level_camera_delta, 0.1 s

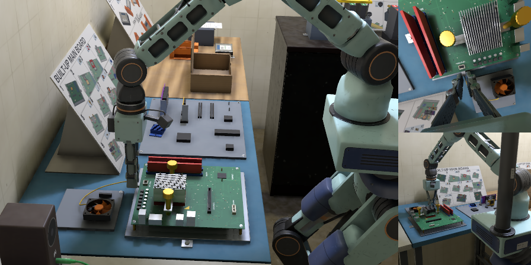R -136 688 1027, -1 100 0, -3 0 -100, 11. Base. Camera 727, 2 48 88, 100 -3 0

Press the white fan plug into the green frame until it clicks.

R504496500500500499499
